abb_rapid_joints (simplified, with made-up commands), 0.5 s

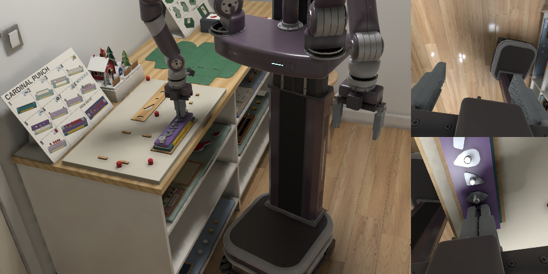R joints 39 38 56 105 0 -19 -54, 216 -314 76, 0 0 -100, 25 -97 0, 6. L joints 38 21 16 102 0 42 -38, 364 424 340, 0 0 -100, 0 -100 0, 94. Torso joints 864. Base. Camera 1393 782 1048, -63 -53 -56, -60 80 -7
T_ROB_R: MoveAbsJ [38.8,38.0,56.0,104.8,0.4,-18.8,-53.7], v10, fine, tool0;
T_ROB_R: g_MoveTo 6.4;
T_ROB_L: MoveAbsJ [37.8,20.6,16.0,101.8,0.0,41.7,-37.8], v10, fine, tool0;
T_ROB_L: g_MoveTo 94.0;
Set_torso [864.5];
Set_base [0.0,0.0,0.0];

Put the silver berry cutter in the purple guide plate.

T_ROB_R: MoveAbsJ [39.0,39.7,56.3,103.2,-0.7,-19.1,-53.0], v20, fine, tool0;
T_ROB_R: g_MoveTo 18.4;
Set_base [0.0,0.1,0.0];
